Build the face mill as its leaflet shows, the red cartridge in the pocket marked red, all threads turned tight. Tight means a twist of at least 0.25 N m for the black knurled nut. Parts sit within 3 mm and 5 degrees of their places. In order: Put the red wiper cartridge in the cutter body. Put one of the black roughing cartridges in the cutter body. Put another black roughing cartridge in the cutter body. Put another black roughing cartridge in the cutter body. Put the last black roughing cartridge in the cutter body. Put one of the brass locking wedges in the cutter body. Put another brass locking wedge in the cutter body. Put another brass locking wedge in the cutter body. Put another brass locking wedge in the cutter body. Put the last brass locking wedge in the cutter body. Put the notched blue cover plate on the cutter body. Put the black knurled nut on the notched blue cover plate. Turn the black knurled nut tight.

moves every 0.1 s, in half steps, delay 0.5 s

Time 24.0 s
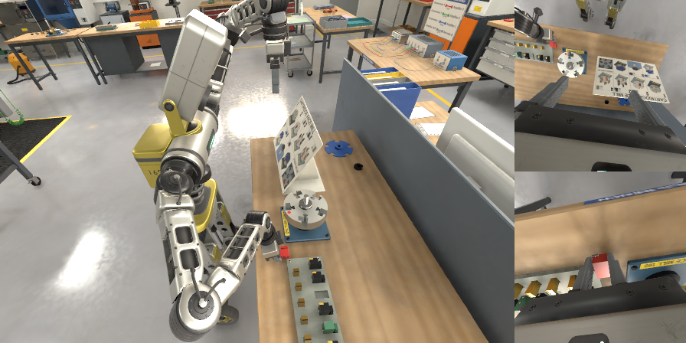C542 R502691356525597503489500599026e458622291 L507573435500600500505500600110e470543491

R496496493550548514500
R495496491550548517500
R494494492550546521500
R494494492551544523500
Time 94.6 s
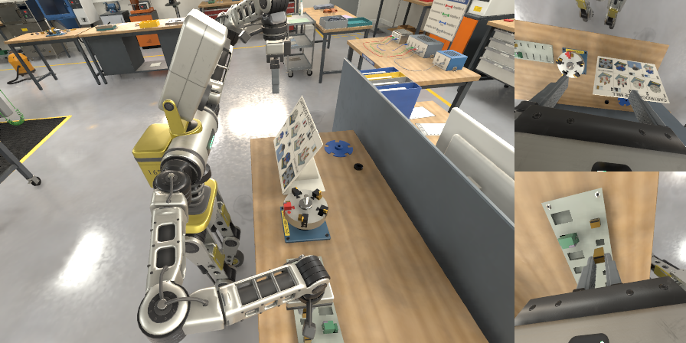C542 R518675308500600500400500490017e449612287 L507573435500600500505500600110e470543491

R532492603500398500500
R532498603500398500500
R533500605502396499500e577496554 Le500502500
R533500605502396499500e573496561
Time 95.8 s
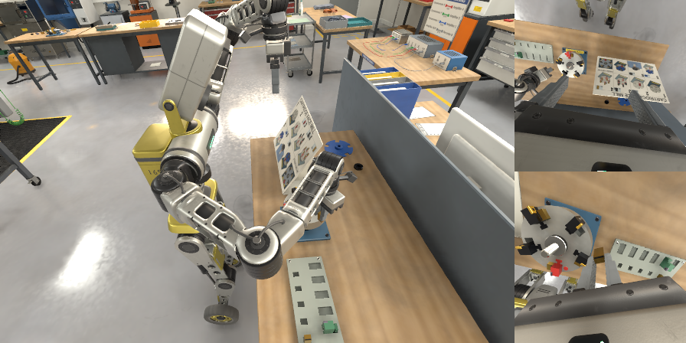C542 R538655371500600500560500420017e491607313 L507573435500600500505500600110e470543491

R499534498
R499526498
hold
R500504500
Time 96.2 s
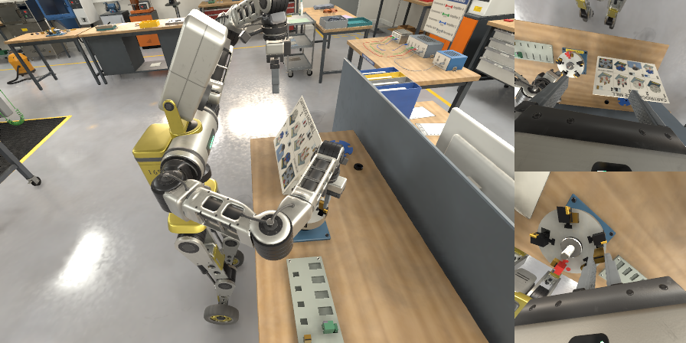C542 R541656380500600500583500444017e498607322 L507573435500600500505500600110e470543491

hold
hold
R501500502498500501500
R502500504
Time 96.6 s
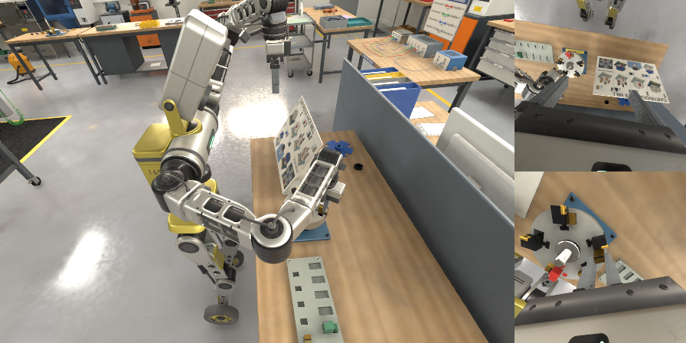C542 R541662380500600500583500445017e498610322 L507573435500600500505500600110e470543491

R502504504
R500508500
R500512500
R500512500
hold
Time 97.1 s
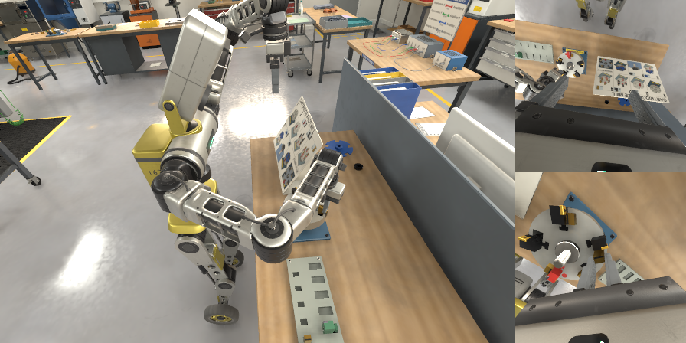C542 R541662380500600500583500445017e498610322 L507573435500600500505500600110e470543491

hold
hold
R500504500
R500510500
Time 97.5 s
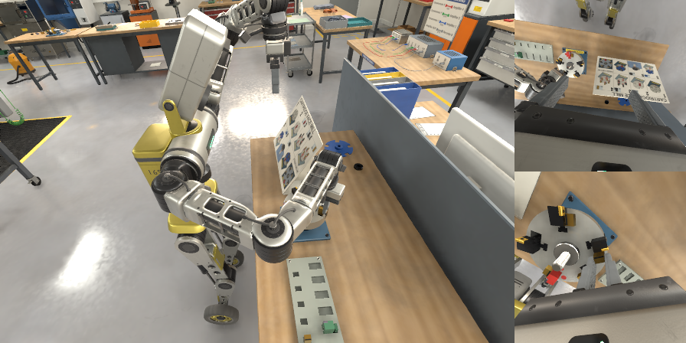C542 R541664380500600499583500445017e498611323 L507573435500600500505500600110e470543491

R500520500
R500526500
R500522500
R500512500
R500506500
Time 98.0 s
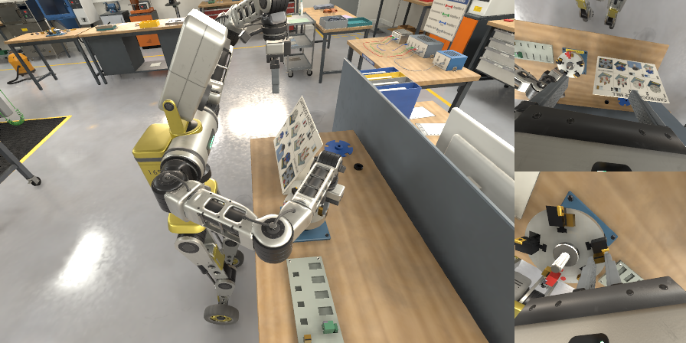C542 R541665380500600500583500445017e498611323 L507573435500600500505500600110e470543491

R500504500500500500516
hold
hold
hold
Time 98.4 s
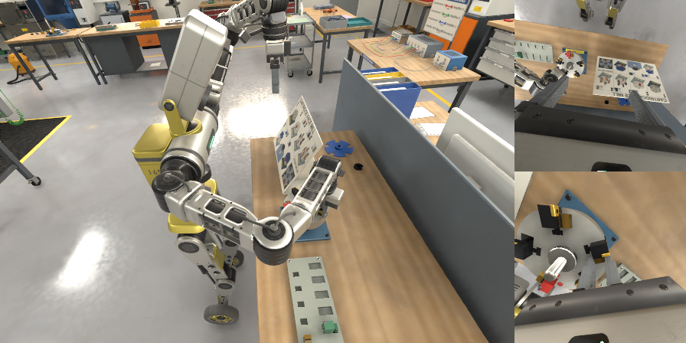C542 R541669380500600500583500445017e498613323 L507573435500600500505500600110e470543491

R500498500
R500486500
R500472500
R500466500
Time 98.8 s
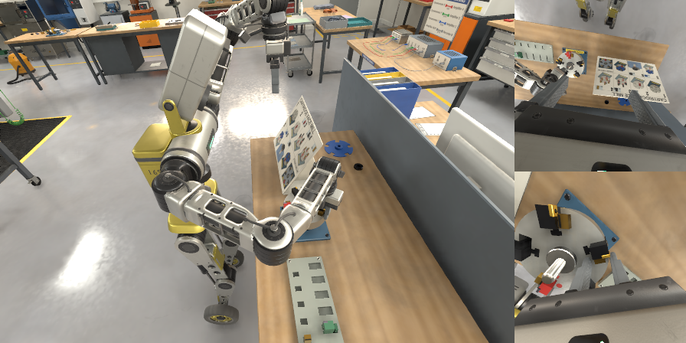C542 R541670380500600500583500445033e498614323 L507573435500600500505500600110e470543491

R499468494
R492482472500496500500
R486494448500490500500
R479500418500482500500
R473500394500476500500
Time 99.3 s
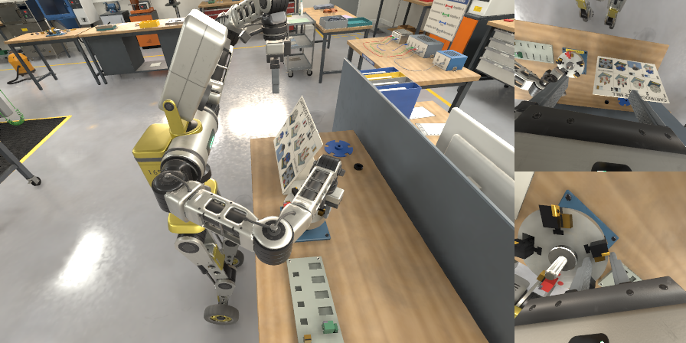C542 R541667380500600500583500445033e498613323 L507573435500600500505500600110e470543491

R468500381500474500500
R466500380501474502500
R467500382501476502500
R468500381498476501500
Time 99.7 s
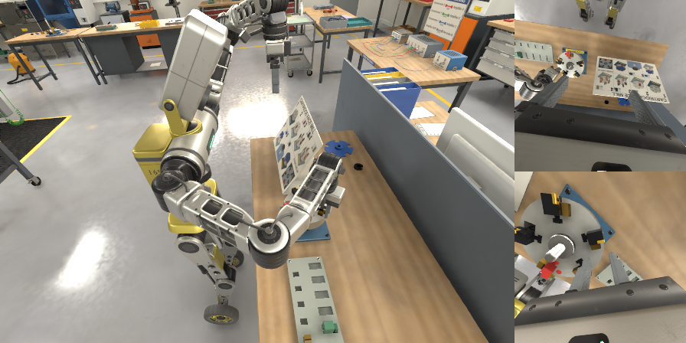C542 R540663377500600500584500446033e495611318 L507573435500600500505500600110e470543491

R468502381498474501500
R467508379500474500500
R469524378500474500500
R470542380500474500500
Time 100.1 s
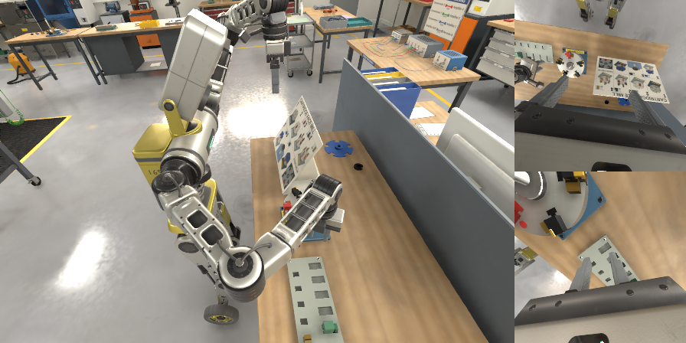C542 R533663351500600500593500464033e480611302 L507573435500600500505500600110e470543491

R471560386500476500500
R471572395498478501500
R478576421498484501500
R486572453500490500500
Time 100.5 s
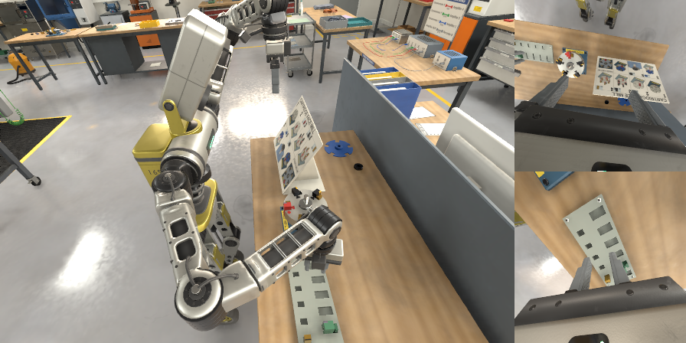C542 R526664326500600500598500481033e462611292 L507573435500600500505500600110e470543491

R496558480499494498500
R499542494
R500526500
R500514500
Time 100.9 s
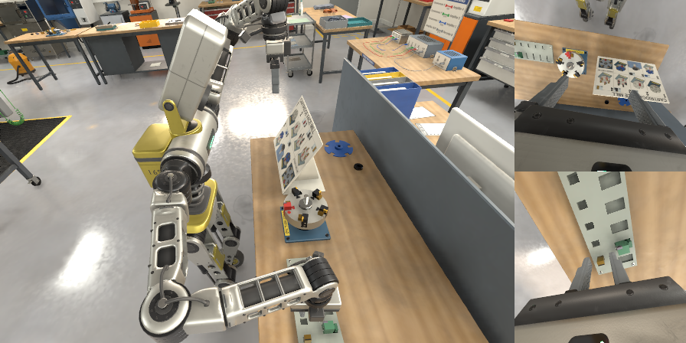C542 R519675302500600500600500499033e449612288 L507573435500600500505500600110e470543491

hold
hold
hold
R501498502500500500467
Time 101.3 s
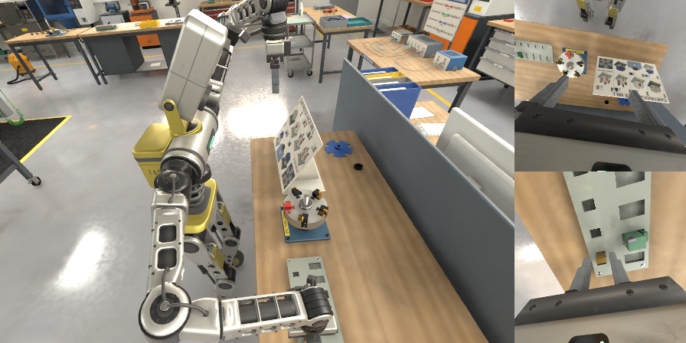C542 R517688295500600500600500504033e448614287 L507573435500600500505500600110e470543491

hold
hold
hold
R500494500
R500482500
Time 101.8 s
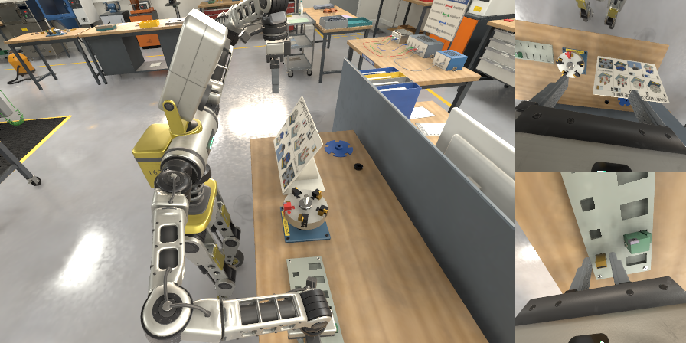C542 R517690295500600500600500504033e448614288 L507573435500600500505500600110e470543491

R499454503500502500500
R501424506
R502402524500508500500
R504396554501518502500e506480499
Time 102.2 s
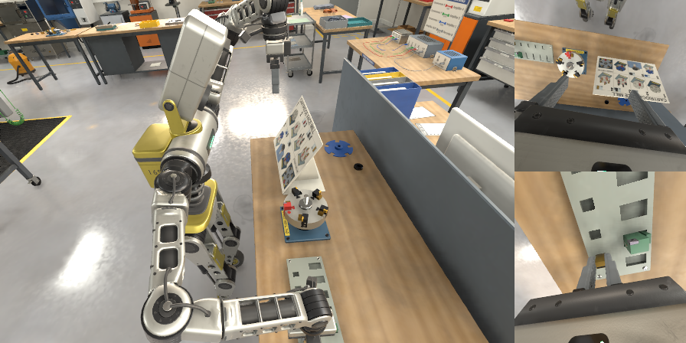C542 R517690295500600500600500504017e449614288 L507573435500600500505500600110e470543491

R508396587501526502500e527480504
R511396610500534500500e546484510
R510406621500538500500e559484516 Le500504500
R509424624501540502500e569482522
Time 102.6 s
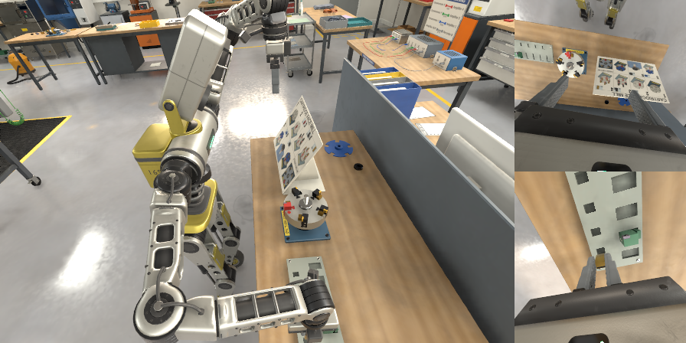C542 R518678296500600500600500503017e447613287 L507573435500600500505500600110e470543491

R511452623501540502500e577484529
R512476625500540500500e581490536
R512492625500540500500e583492544
R509500624500540500500e582490552
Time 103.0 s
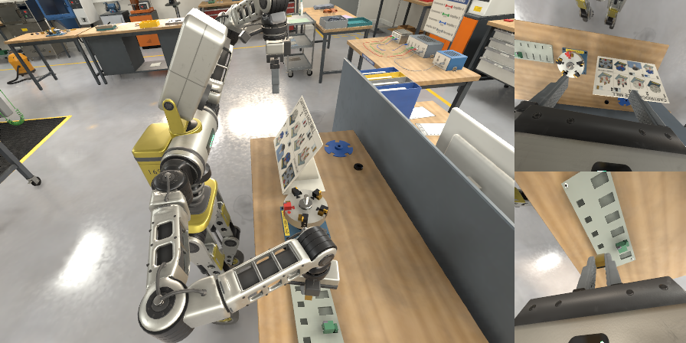C542 R519656316501600500598499481017e451609288 L507573435500600500504500600110e470543491

R509502624502540499500e578490558
R511500623502540499500
R511498623503540501500
R512498625500540500500
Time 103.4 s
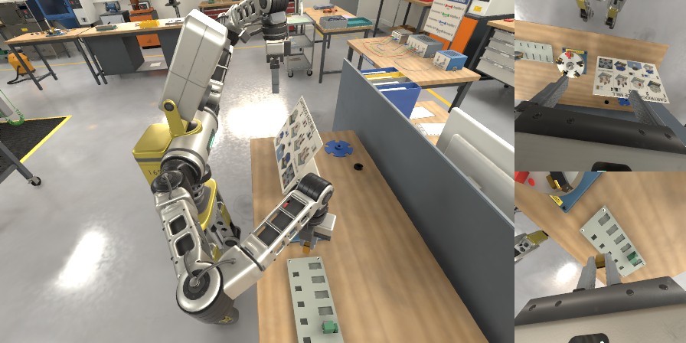C542 R522647342500600499589499454017e467606294 L507573435500600500505500600110e470543491

R512500625500540500500
R511500623502540499500
R509500615502538499500
R508500604502534499500
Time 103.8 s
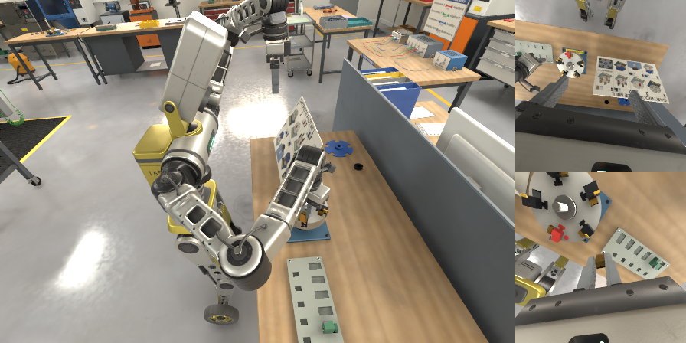C542 R525647368500600499572500431017e485604306 L507573435500600500505500600110e470544491

R507512578502526499500
R505530543500514500500
R502550517500506500500
R500564504
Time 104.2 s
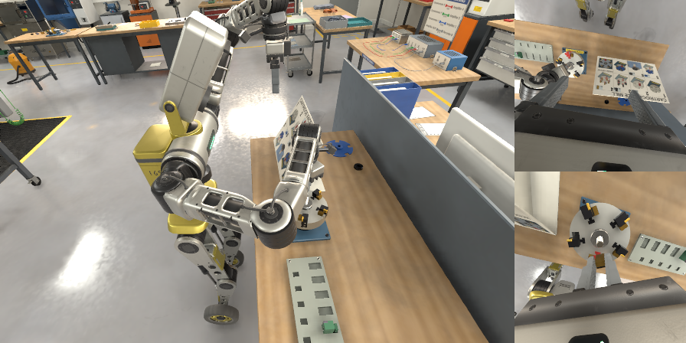C542 R527647395500600500549500413017e499602326 L507573435500600500505500600110e470544490

R500560500
R500540500
R500520500
hold
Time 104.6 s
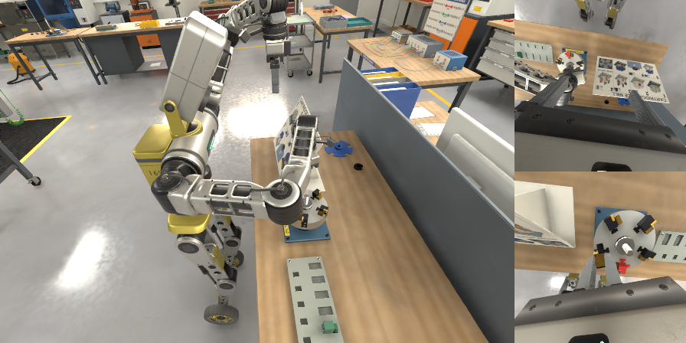C542 R529651409499600500535500406017e505602340 L507573435500600500505500600110e470544491

hold
hold
R499498498
R499500498
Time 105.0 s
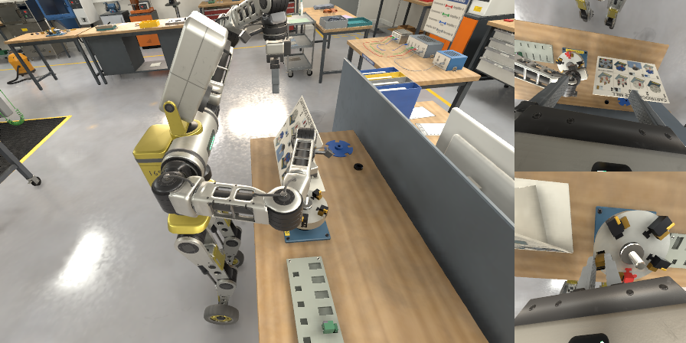C542 R529661409500600500534500406017e506608341 L507573435500600500505500600110e470544491

R499504498
R500508500
R500510500
R500510500
hold
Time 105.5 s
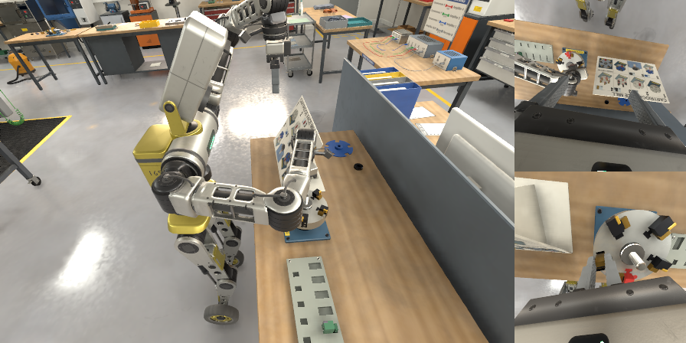C542 R529662409500600500534500406017e506608340 L507573435500600500505500600110e470544491

hold
hold
R500504500
R500510500
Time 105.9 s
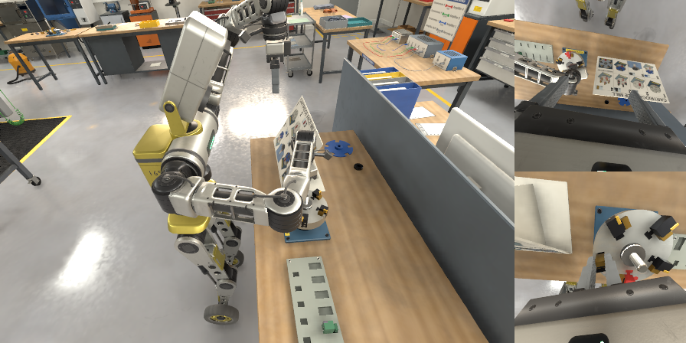C542 R529664409500600500534500406017e506609340 L507573435500600500505500600110e470544491

R500520500
R500526500
R500522500
R500514500
hold
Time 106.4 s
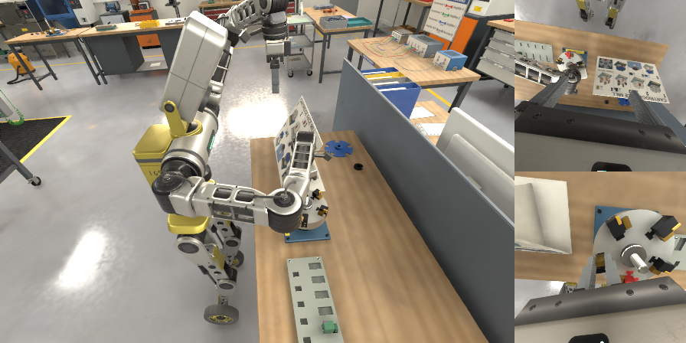C542 R529665409500600500534500406017e506610340 L507573435500600500505500600110e470544491

R500504500500500500516
hold
hold
hold
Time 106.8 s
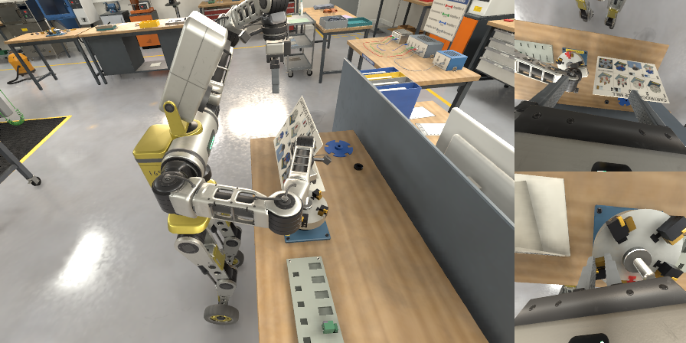C542 R529669409500600500534500406017e506612340 L507573435500600500505500600110e470544491

R500496500
R500486500
R499470498
R497440490
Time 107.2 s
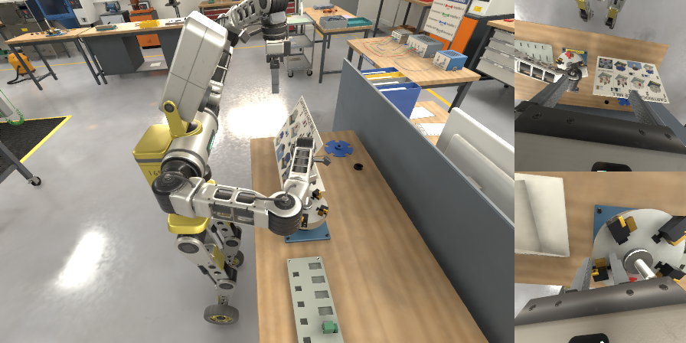C542 R529670409500600500534500406033e506612340 L507573435500600500505500600110e470544491

R495414478
R490408447
R482418415
R477446392500500500500e455470406
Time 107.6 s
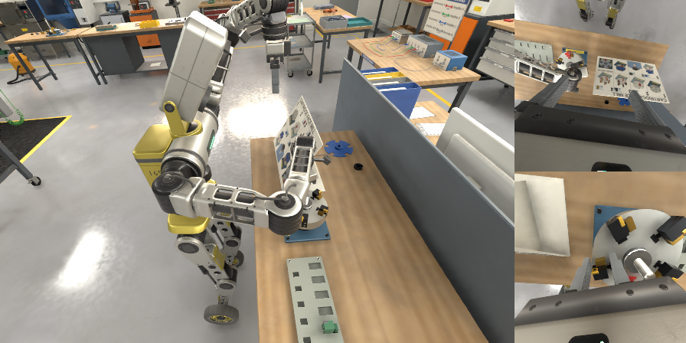C542 R529668409500600500534500406033e506612340 L507573435500600500505500600110e470544491

R474472383
R473490376
R474498375
R473502376
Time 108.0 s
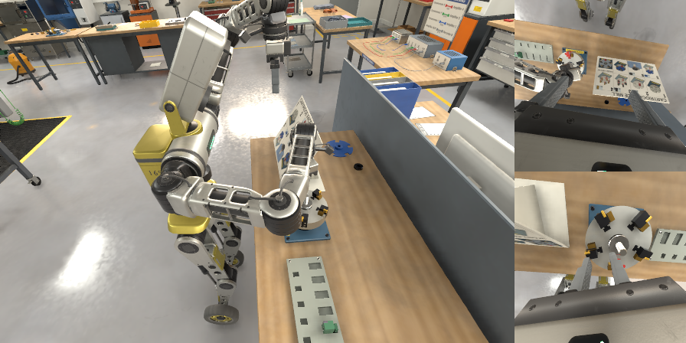C542 R527651401500600500534500406033e504604335 L507573435500600500505500600110e470544491

R474502378498500501519
R474502378
R475502377500500500527
R474500378
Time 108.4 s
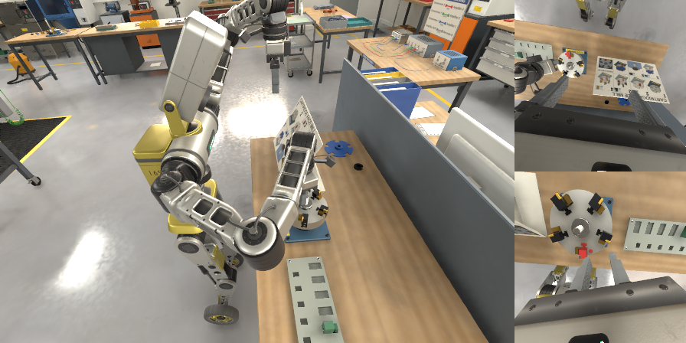C542 R521645376501600500534500406033e492601314 L507573435500600500505500600110e470544491

R475500384498500501519e407504461
R480500407498500501500
R487500432498500501519
R494502463
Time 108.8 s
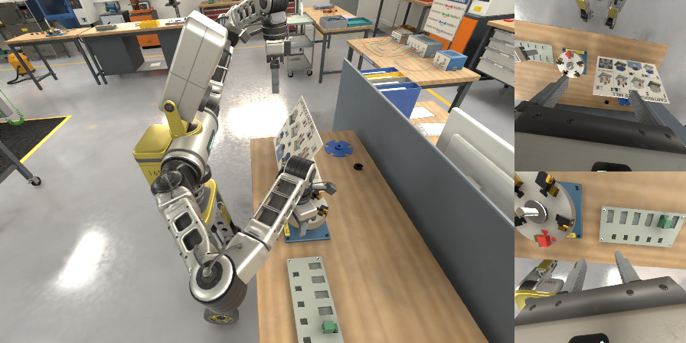C542 R515645350501600500534500406067e473604297 L507573435500600500505500600110e470544491

R499500485
hold
hold
hold
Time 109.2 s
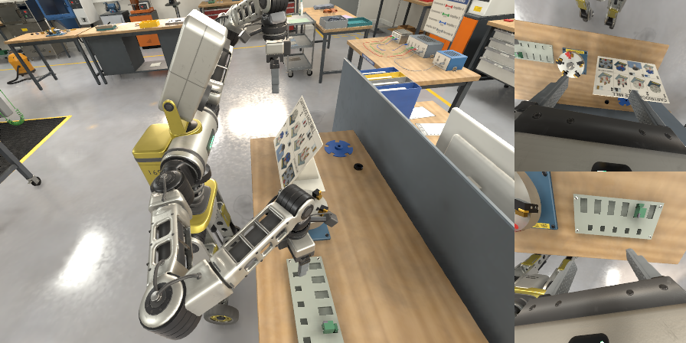C542 R510645328500600500534500406105e453606288 L507573435500600500505500600110e470543491

B500500498
B499500494
B499500488
B498500481
B498500474
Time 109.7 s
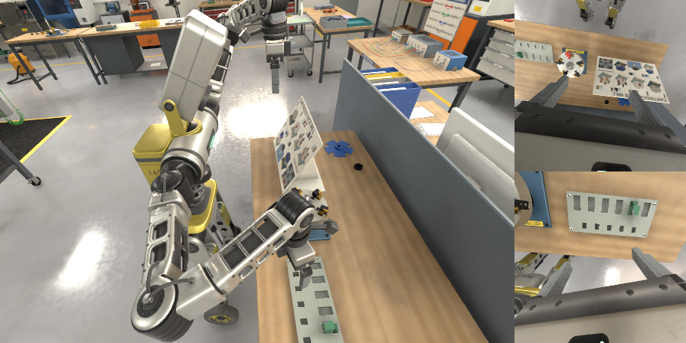C542 R510645325500600500534500406110e450606288 L507573435500600500505500600110e470543491

B497500468
R497500499 L499500498 B497500462
B496500456
B495500450
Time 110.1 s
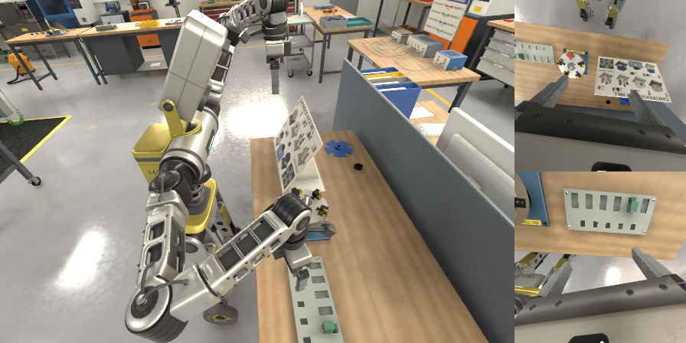C542 R507645323500600500532500405110e447606287 L507573433500600500507500600110e471543490

B495500445
B495501440
B494501435
R500500500 B493500431
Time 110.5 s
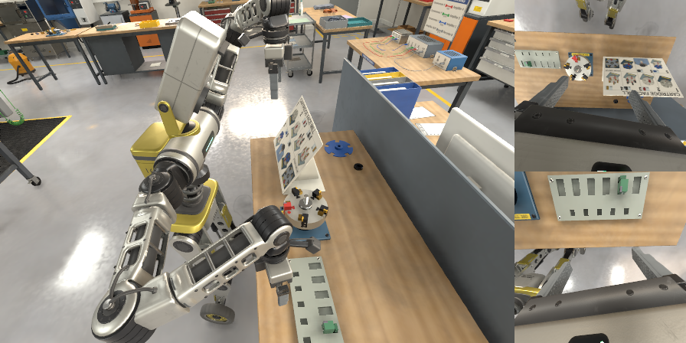C542 R496645315500600500522500403110e434606286 L507573424500600500517500599110e476543485

R497500499 B493500427
L499500498 B493500424
B493501421
L500500500 B493501418
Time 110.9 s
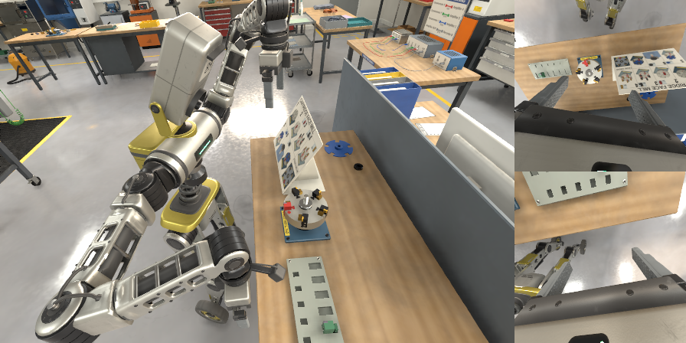C542 R476645305500600500506500400110e411606286 L505573411500600500533500594110e484543476

B492501416
B492500414
B492500413
B492501413
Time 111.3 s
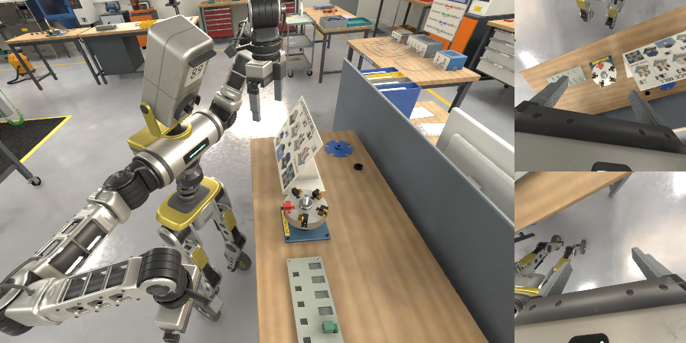C542 R447645296500600500484500401110e380606292 L499573393500600500553500585110e493543463

R500500500 B492501413
B492501414
B492501415
B493501416
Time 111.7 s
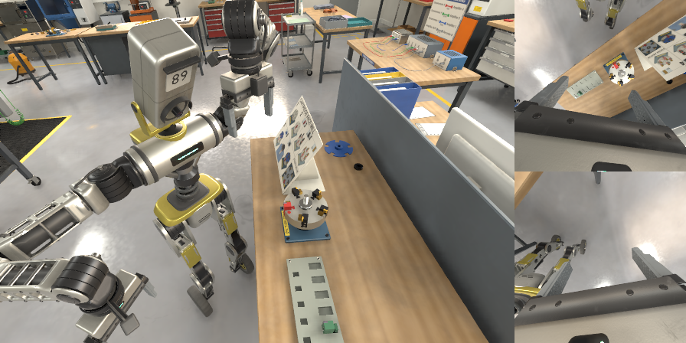C542 R413645295500600500460500408110e348606307 L488573376500600500572500569110e499543445

B493500418
B493500421
B493500424
B493501427
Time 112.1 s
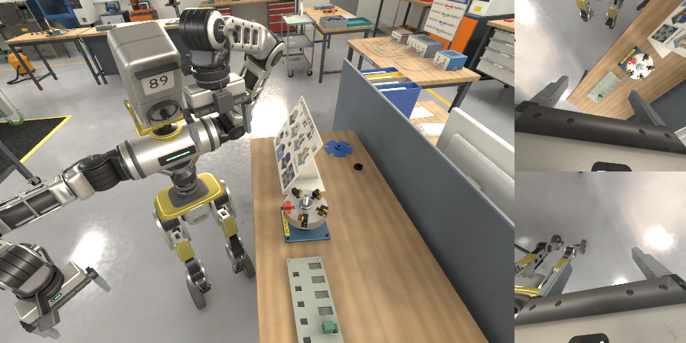C542 R383645301500600500440500420110e319606331 L474573363500600500586500551110e500543425

B494501431
B494500435
R502500499 B495500440
B495500445
